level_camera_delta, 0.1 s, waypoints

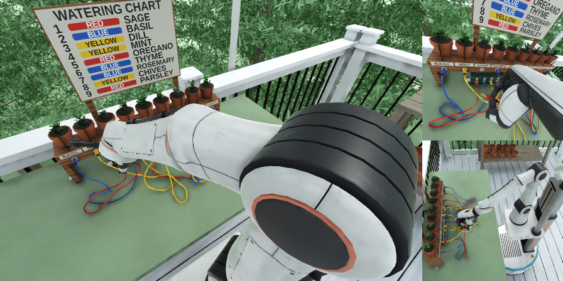R -304 551 452, -31 95 -1, -3 0 100, 0, tips 24 52 154, 26 78 157, 9 64 89, -14 61 79, -31 59 72. Base. Head -33 44. Camera 721, 0 69 72, 100 0 0

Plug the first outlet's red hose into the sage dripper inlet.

R483500524507533503501t506522488i504479487m500500500r500500500l501500501 B500500500 E500503
